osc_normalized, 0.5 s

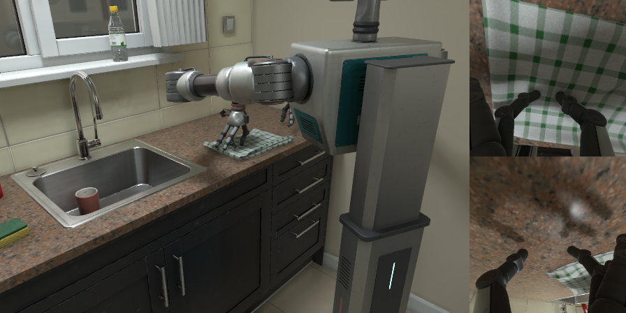R 740 -153 204, 0 38 -93, -100 7 3, 65, tips 0 -42 145, 23 103 129, 0 40 147, -23 98 133. L 577 162 192, -2 3 -100, 43 -90 -3, 24, tips 0 22 145, 23 -103 129, 0 -20 147, -23 -103 129. Base. Camera -783 679 750, 86 -32 -39, -35 -94 -2

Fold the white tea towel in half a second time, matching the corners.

[0.000, 0.000, 0.000, 0.000, 0.000, 0.000, -0.04, 0.000, 0.000, 0.000, 0.000, 0.000, 0.000, 0.000, 0.000, 0.000, 0.000, 0.000, 0.000, -0.026, 0.057, 0.001, 0.000, 0.000, 0.000, 0.62, 0.000, 0.000, 0.000, 0.000, 0.000, 0.000, 0.000, 0.000, 0.000, 0.000, 0.000, 0.000, 0.000, 0.000, 0.000]
